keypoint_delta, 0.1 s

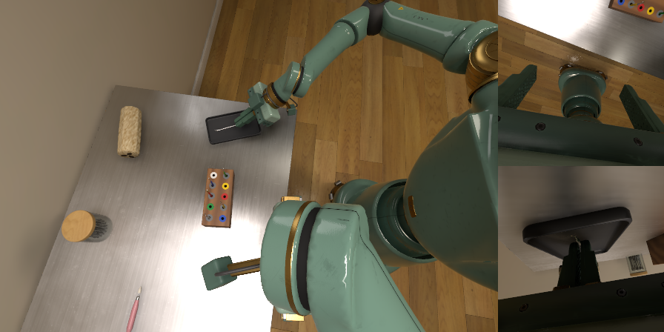R -38 680 364, -73 65 -22, 28 0 -96, 3. L 48 400 -5, 0 100 0, 3 0 100, 110. Camera 700, -1 95 31, 100 2 0

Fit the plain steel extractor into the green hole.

R500498500502500495499500504
